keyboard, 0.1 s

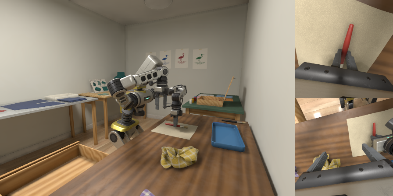R 87 201 899, 0 100 0, 47 0 88, 110. L 208 380 1041, 0 100 0, 46 0 89, 16. Base. Camera 1203, 0 17 99, 100 0 0

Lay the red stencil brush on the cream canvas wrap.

L> x6
